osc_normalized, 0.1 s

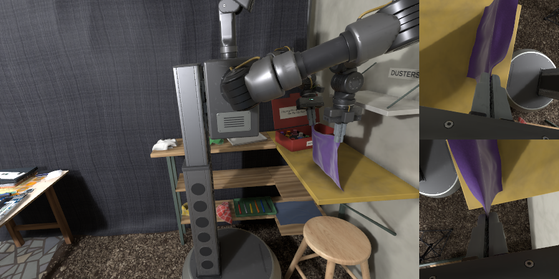R 435 -135 222, 0 0 -100, 100 3 0, 2. L 428 82 220, 1 -48 -88, -100 -2 0, 2. Base. Camera -5 -902 548, -5 93 -36, 100 2 -8

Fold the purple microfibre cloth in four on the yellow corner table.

[0.000, 0.000, 0.000, 0.000, 0.000, 0.000, 1.00, 0.000, 0.000, 0.000, 0.000, 0.000, 0.000, 1.00, 0.000, 0.000, 0.000]
